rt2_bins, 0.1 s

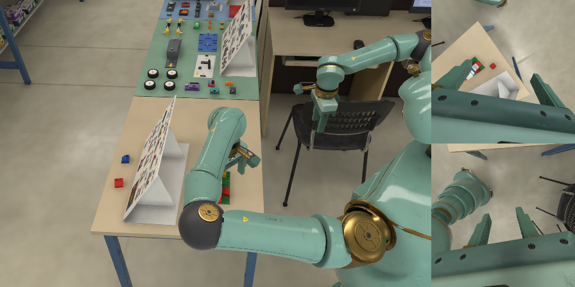R 423 -143 347, 0 -1 -100, 84 -54 1, 47. L 410 269 375, 0 0 -100, 0 100 0, 110. Base. Camera -122 739 1213, 55 -45 -70, -63 -78 0

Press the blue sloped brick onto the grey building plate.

0 128 128 128 128 128 128 146 128 128 128 128 128 128 0 125 139 121
